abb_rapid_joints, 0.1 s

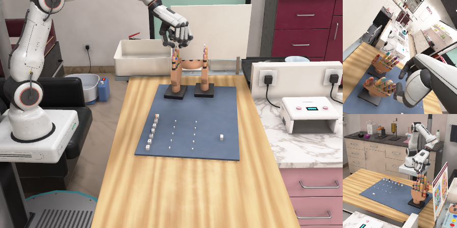R joints -44 19 80 -61 77 43, 611 356 239, 2 -12 -99, 98 -20 4, 4, tips 24 49 155, 27 85 157, 9 63 99, -14 58 89, -30 56 80. Torso joints 434. Base. Camera 724 -1218 823, -8 86 -50, 100 8 -2
MoveAbsJ [-43.5,19.4,80.1,-60.5,77.2,43.0], vmax, fine, tool0;
g_MoveTo 3.8;
Set_thumb [24.5,48.8,154.8];
Set_index [26.6,84.8,156.9];
Set_middle [8.7,63.0,99.5];
Set_ring [-13.8,57.8,89.0];
Set_little [-30.4,56.4,80.4];
Set_torso [433.5];
Set_base [0.0,0.0,0.0];

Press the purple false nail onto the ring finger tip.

MoveAbsJ [-40.4,17.3,82.1,-52.4,69.8,42.9], vmax, fine, tool0;
g_MoveTo 3.4;
Set_thumb [24.2,49.2,154.9];
Set_index [25.8,84.5,156.8];
Set_middle [8.7,62.0,105.5];
Set_ring [-13.8,57.8,92.0];
Set_little [-30.9,56.8,81.9];
